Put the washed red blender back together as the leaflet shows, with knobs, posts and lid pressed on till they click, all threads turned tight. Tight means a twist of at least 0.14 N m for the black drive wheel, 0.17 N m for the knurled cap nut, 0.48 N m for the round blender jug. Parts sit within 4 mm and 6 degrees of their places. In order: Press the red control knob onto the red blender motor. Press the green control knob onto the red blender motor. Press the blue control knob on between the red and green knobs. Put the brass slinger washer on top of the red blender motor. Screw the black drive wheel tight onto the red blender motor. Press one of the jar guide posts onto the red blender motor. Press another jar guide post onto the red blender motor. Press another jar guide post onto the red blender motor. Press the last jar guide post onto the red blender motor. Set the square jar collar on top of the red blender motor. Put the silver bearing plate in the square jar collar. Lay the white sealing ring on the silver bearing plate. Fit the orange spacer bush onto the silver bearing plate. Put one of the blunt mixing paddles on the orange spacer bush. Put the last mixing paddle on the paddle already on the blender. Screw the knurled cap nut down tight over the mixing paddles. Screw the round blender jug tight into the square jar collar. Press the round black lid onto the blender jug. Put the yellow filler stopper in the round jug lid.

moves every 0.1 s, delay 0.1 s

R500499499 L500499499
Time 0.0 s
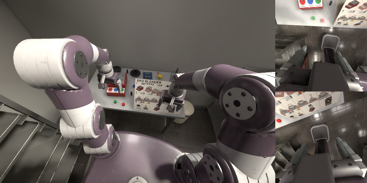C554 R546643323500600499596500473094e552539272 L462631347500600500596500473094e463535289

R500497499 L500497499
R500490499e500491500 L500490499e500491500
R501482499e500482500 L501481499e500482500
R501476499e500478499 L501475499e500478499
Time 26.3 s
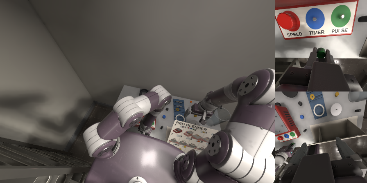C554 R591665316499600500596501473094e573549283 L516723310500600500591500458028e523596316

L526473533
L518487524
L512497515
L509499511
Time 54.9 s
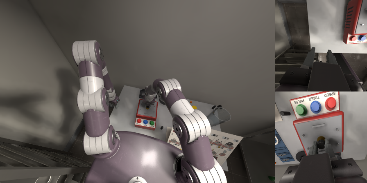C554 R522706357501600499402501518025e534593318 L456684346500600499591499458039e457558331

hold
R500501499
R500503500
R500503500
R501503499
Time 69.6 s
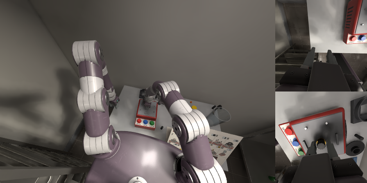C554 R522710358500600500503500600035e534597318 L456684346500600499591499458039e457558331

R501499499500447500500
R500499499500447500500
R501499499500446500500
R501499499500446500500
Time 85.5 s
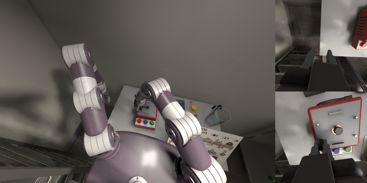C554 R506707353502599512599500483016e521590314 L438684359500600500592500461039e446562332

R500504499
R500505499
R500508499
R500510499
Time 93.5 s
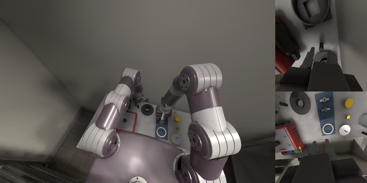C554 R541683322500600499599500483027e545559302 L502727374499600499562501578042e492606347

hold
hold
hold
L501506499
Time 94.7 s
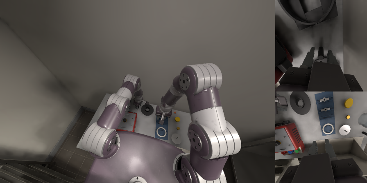C554 R541683322500600499599500483027e545559302 L502738373500600500561500579042e492617348

hold
L500499499500501500460
L500499499500501500460
L500499499500500500472
hold
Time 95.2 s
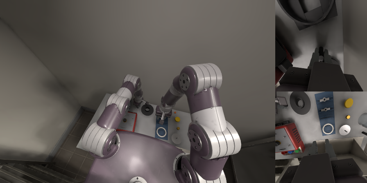C554 R541683322500600499599500483027e545559302 L502738373500600500562500578017e492617348

L500497499
L500486499501502500500
L499472498501504500500
L494456494500509500500
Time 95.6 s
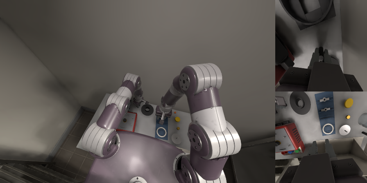C554 R541683322500600499599500483027e545559302 L502732373500600501564499577017e492610347

L488445489499514500500
L479444480499518500500
L469451472499520501500
L461462465499521501500
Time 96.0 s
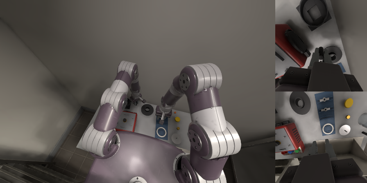C554 R541683322499600498599500483027e545559302 L493710366501600501581499558017e486586344

L458473462499520501500
L464483468499516501500
L472491475499513501500
L477494479499511500500
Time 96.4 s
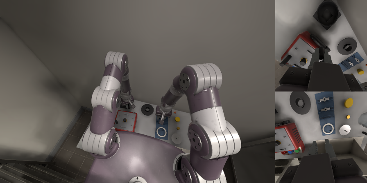C554 R542683322500600499599500483027e546559302 L478702353500600501593500536017e476575342

L478494479499510500500
L473494475500511500500
L466497469500514500500
L470503473500514500500
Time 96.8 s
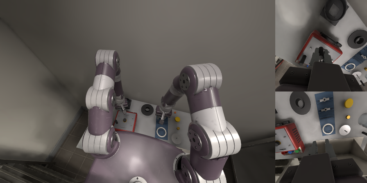C554 R541683322499600499599500483027e545559302 L466700342501600500598499518017e465573340

L483510484500510501500
L494509493500505501500
L499503498
hold
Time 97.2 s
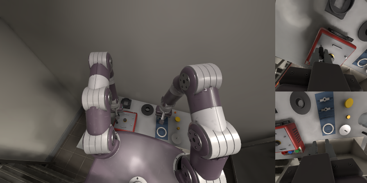C554 R542683322500600498599500483027e546559302 L461703338501600500600499509017e461576342

hold
L500499498500500500500
L500500499
L500502500
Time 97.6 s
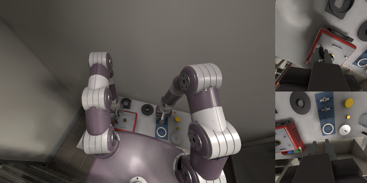C554 R542683322500600499599500483027e546559302 L461703338501600500600499509017e461576342

L500502500
L500502500
L500503500
L500504499
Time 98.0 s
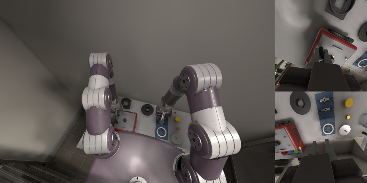C554 R542683322500600499599500483027e545559302 L461705338501600500600499509017e460578343

L500504498
L500504499
L501505499
L501505499
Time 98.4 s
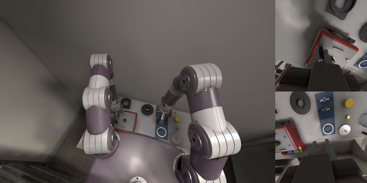C554 R542683322500600499599500483027e545559302 L461707338501600500600499509017e460580344

L500504499
L500504498
L500506498
L500509498
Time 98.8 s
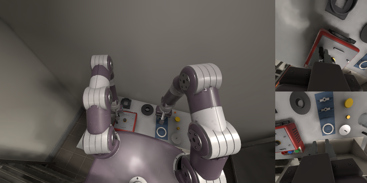C554 R541683322500600499599500483027e545560303 L461708339500600501600500509017e460581345

L500510499
L500513498
L500515498
L500500500
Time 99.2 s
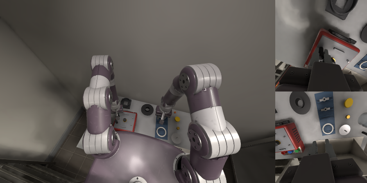C554 R541683323499600499599500483027e545560304 L461709340500600501600500509017e460582346

hold
L500498499
hold
hold
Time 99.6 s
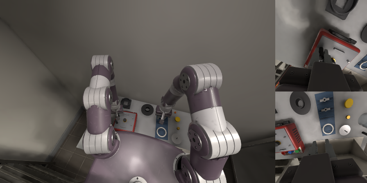C554 R541683322500600499599500483027e545559302 L461708338500600500600500509017e460582344

hold
L500499499500500500500
hold
hold
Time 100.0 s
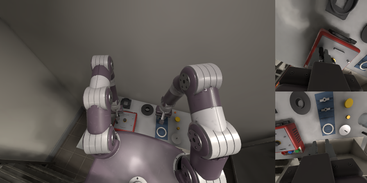C554 R541683322500600499599500483027e545559302 L461709338500600500600500509017e460582344

hold
L500499499500500500511
hold
hold
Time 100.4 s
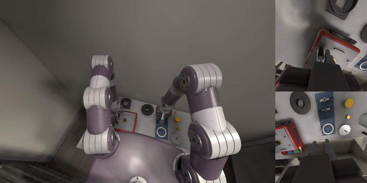C554 R542683322500600499599500483027e545559302 L461708338500600500600500509028e461582344

hold
hold
hold
Le498500504
Re500500499 L501499499500500499500e499501506
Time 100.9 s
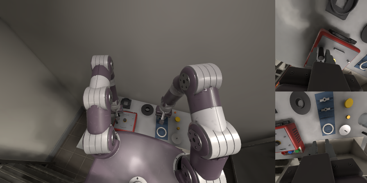C554 R542683322500600499599500483027e545559302 L461708338500600500600500509028e460582345

R501500499500500500514e500501498 Le499501506
R508501500500499500500 L500493498500500500500
R520502502500498500500 L500484498
R535504506500498500500 L503471500
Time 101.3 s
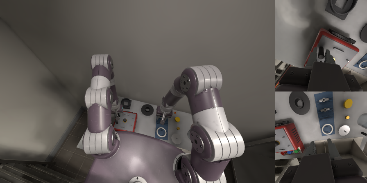C554 R546684322500600498599500485041e549561302 L461706338501600500600499509028e460579345

R549506508501498500500 L505460503
R547506507501498500500 L505464504
R534504505500498499500 L505477503499500500500
R525502504500498499500 L504485504
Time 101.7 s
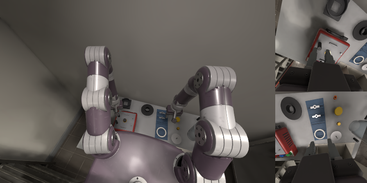C554 R564687327499600498599501488041e560564305 L463692341501600500600499509028e461565337

R522502504 L501487504
R522502503500499499500 L501487503500500501500
R532503505500498499500 L505487503500500500500
R547506508501497499500 L507488504
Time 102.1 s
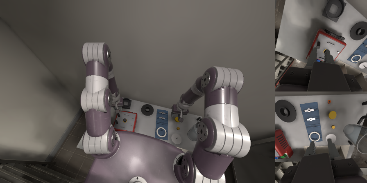C554 R574688329499600498599500490041e570566305 L464687342500600500600500509028e464560333

R557508509501496499500 L505491503
R560508510500496499500
R559507511500496499500
R559507511501496499500 L499499499
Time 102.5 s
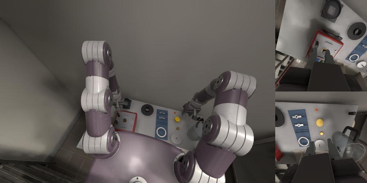C554 R599692334499600499600501496041e584573305 L465685343500600500600500509028e464559331

R559508510501496499500
R559510510500497499500
R557515510500497499500
R554522510500496499500
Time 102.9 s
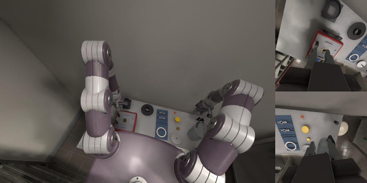C554 R624697339499600499600501501041e599585305 L465685343501600500600500509028e464558331

R547532509501496499500
R538543507501497499500 L499500499
R526548504501497498500
R514548502501497498500
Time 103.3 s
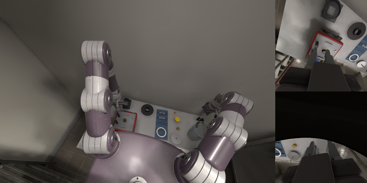C554 R641714342499600499600501507041e608610305 L465685343500600500600500509028e464558331

R506540501501498499500
R501528500501499499500
R499515500
R498506500
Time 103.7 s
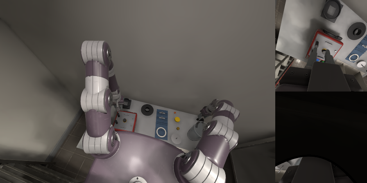C554 R643728342499600499600501509041e608624304 L465685343500600500600500509028e464558331

hold
hold
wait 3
L498500499
R498498500
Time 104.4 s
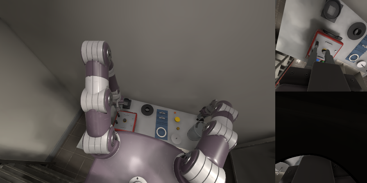C554 R643728342500600500600500509041e608625304 L464685343500600500600500509028e464558331

hold
hold
hold
R499506499 Le500502495
R498513500
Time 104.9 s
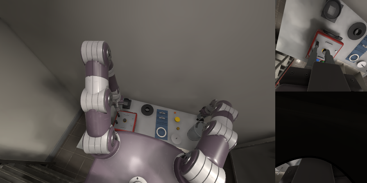C554 R643728343500600500600500509041e608626304 L465685343500600500600500509028e464559331

R498516500
R499515500
R499515499
R499512499
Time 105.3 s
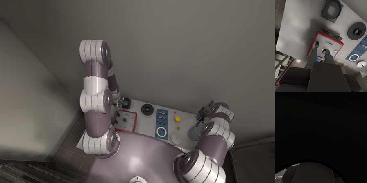C554 R643734343500600499600500509041e606633304 L464683343501600500600500509028e464557330

R499506499
hold
hold
R499499499
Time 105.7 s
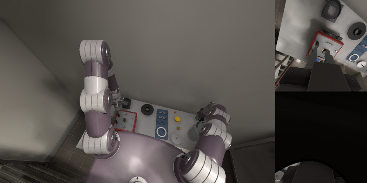C554 R643737343500600499600500509041e606636303 L465683343501600500600500509028e464557330

R499499499500499500460
R499499499500499500460
R499499499500500500470
hold
R499497499
